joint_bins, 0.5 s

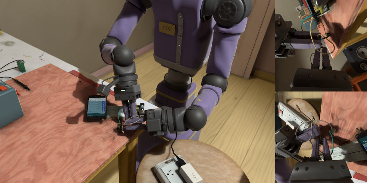R joints 44 13 -50 102 -143 85 47, 385 47 42, 27 40 -88, 25 -91 -34, 9. L joints 11 3 8 96 -106 67 167, 414 68 44, 54 -81 -23, 30 44 -85, 6. Torso joints 280. Camera 769 357 477, -66 -49 -57, -62 79 3

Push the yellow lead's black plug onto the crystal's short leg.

132 136 135 150 137 146 135 36 128 128 128 128 128 128 128 5 128
